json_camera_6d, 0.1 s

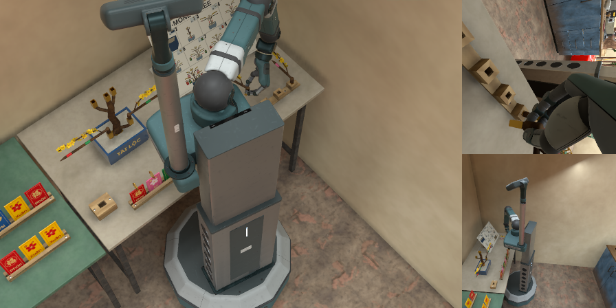R 68 -244 2465, -62 47 62, 41 88 -26, 8, tips 15 31 123, 22 55 125, 4 53 125. Base. Camera 2172, -1 -48 -88
{"arm": {"position": [0.068, -0.244, 2.465], "rotation": [0.667, -0.094, 0.739, 0.408, 0.876, -0.257], "gripper": 0.008, "thumb": [0.015, 0.031, 0.123], "index": [0.022, 0.055, 0.125], "middle": [0.004, 0.053, 0.125]}, "base": [0.000, 0.000, 0.000]}

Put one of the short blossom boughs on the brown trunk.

{"arm": {"position": [0.029, -0.249, 2.441], "rotation": [0.493, -0.255, 0.832, 0.566, 0.820, -0.084], "gripper": 0.000, "thumb": [0.016, 0.041, 0.120], "index": [0.021, 0.047, 0.122], "middle": [0.004, 0.050, 0.123]}, "base": [0.000, 0.000, 0.000]}
